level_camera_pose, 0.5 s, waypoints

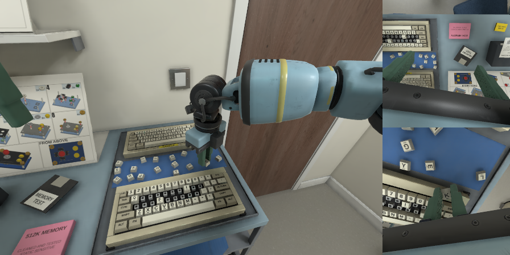R 40 339 322, 0 100 0, 71 0 71, 17. L -262 88 153, 0 100 0, -100 0 0, 110. Camera 401, 0 57 82, 100 0 0
R510585330500600500571500571017 L434522288500600500400500500110

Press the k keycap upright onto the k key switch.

R499585308500600499597500525010
